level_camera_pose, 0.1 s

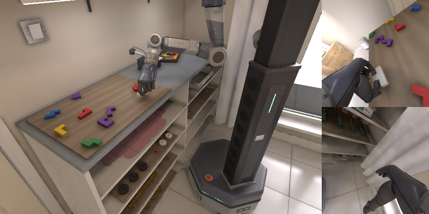R 714 702 1131, 0 100 -1, -22 1 97, 96, tips 15 -12 123, 21 106 124, 4 106 125, -13 107 122, -28 104 102. L -87 418 734, 0 100 0, 30 0 95, 7, tips 18 -31 107, 19 -61 109, 7 -45 62, -10 -42 56, -22 -42 51. Base. Camera 1327, -2 56 83, 100 4 0
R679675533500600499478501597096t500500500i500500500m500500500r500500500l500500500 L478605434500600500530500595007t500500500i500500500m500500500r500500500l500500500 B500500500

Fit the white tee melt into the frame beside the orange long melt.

L478604434500600500531500595000t500493497i501509496m500501501l501500500
